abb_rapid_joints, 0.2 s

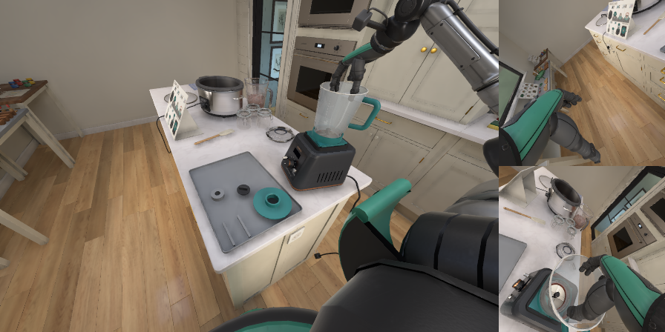R joints 138 94 -105 91 78 -86 15, 410 -576 370, 0 0 -100, 94 -33 0, 72, tips 15 3 125, 24 90 126, 6 90 125, -10 40 66, -21 39 60. L joints 32 79 8 112 80 -95 21, 410 406 375, 0 0 -100, -100 0 0, 96, tips 15 12 123, 21 -106 124, 4 -106 125, -13 -107 122, -28 -104 102. Torso joints 381. Base. Head -30 40. Camera 82 -43 534, 65 -38 -65, -50 -87 1
T_ROB_R: MoveAbsJ [138.1,93.5,-105.3,91.5,77.5,-85.9,14.6], vmax, fine, tool0;
T_ROB_R: g_MoveTo 72.0;
T_ROB_R: Set_thumb [15.0,3.4,124.7];
T_ROB_R: Set_index [23.8,90.5,125.6];
T_ROB_R: Set_middle [6.2,90.5,125.1];
T_ROB_R: Set_ring [-9.7,40.1,66.3];
T_ROB_R: Set_little [-21.5,38.9,59.9];
T_ROB_L: MoveAbsJ [31.6,78.7,7.6,112.4,80.0,-95.2,20.6], vmax, fine, tool0;
T_ROB_L: g_MoveTo 96.0;
T_ROB_L: Set_thumb [15.0,12.0,123.1];
T_ROB_L: Set_index [21.1,-105.7,124.2];
T_ROB_L: Set_middle [4.0,-106.2,125.3];
T_ROB_L: Set_ring [-12.6,-106.9,121.5];
T_ROB_L: Set_little [-28.1,-104.4,102.2];
Set_torso [380.7];
Set_base [0.0,0.0,0.0];
Set_head [-30.0,40.0];

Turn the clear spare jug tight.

T_ROB_R: MoveAbsJ [136.8,95.0,-105.8,93.0,77.2,-84.1,15.1], vmax, fine, tool0;
T_ROB_R: g_MoveTo 73.8;
T_ROB_R: Set_thumb [15.1,1.4,124.7];
T_ROB_R: Set_index [23.7,92.0,125.6];
T_ROB_R: Set_middle [6.2,92.5,125.1];
T_ROB_R: Set_ring [-9.8,40.5,66.5];
T_ROB_R: Set_little [-21.3,39.0,59.9];
T_ROB_L: MoveAbsJ [31.5,78.6,7.8,112.3,79.9,-95.2,20.5], vmax, fine, tool0;
